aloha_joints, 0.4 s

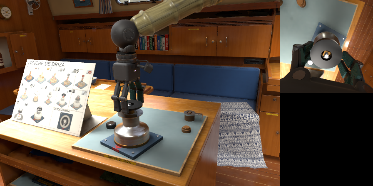R joints 116 24 54 86 -63 -69 -129, 839 -79 157, 0 0 -100, 2 100 0, 85. Torso joints 667. Base. Camera 446 522 435, 48 -82 -32, -87 -49 -5
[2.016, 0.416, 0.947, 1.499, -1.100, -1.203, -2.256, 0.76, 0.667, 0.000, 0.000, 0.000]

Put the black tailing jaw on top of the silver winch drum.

[2.004, 0.413, 0.936, 1.502, -1.109, -1.182, -2.252, 0.71, 0.667, 0.000, 0.000, 0.000]
